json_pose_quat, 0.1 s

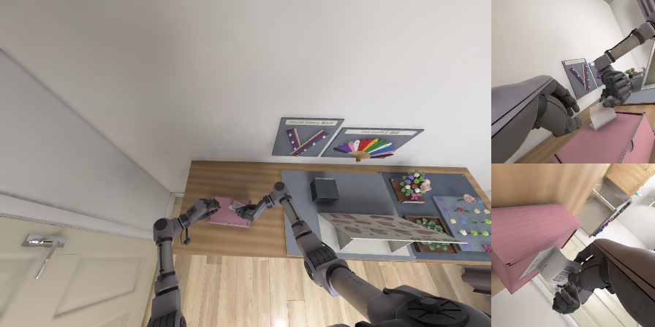R 420 -48 914, 50 87 -4, -83 47 -30, 0, tips 15 51 122, 22 60 124, 5 45 63, -12 43 56, -28 40 51. L 452 49 928, 8 -71 -70, -42 61 -67, 10, tips 15 -35 124, 22 -60 125, 5 -59 125, -11 -40 66, -27 -38 60. Base. Camera 222 -21 1722, 46 -15 -87, -32 -95 0
{"right": {"position": [0.420, -0.048, 0.914], "rotation": [0.646, -0.449, 0.562, 0.254], "gripper": 0.000, "thumb": [0.015, 0.051, 0.122], "index": [0.022, 0.060, 0.124], "middle": [0.005, 0.045, 0.063], "ring": [-0.012, 0.043, 0.056], "little": [-0.028, 0.040, 0.051]}, "left": {"position": [0.452, 0.049, 0.928], "rotation": [0.049, 0.211, -0.897, 0.385], "gripper": 0.010, "thumb": [0.015, -0.035, 0.124], "index": [0.022, -0.060, 0.125], "middle": [0.005, -0.059, 0.125], "ring": [-0.011, -0.040, 0.066], "little": [-0.027, -0.038, 0.060]}, "base": [0.000, 0.000, 0.000]}

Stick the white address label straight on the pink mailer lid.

{"right": {"position": [0.420, -0.048, 0.915], "rotation": [0.646, -0.450, 0.562, 0.254], "thumb": [0.016, 0.058, 0.119], "index": [0.021, 0.052, 0.121]}, "left": {"position": [0.458, 0.033, 0.886], "rotation": [0.046, 0.222, -0.895, 0.384], "gripper": 0.012, "thumb": [0.015, -0.034, 0.124], "index": [0.021, -0.061, 0.125], "middle": [0.005, -0.060, 0.125], "ring": [-0.012, -0.040, 0.066], "little": [-0.027, -0.037, 0.059]}}
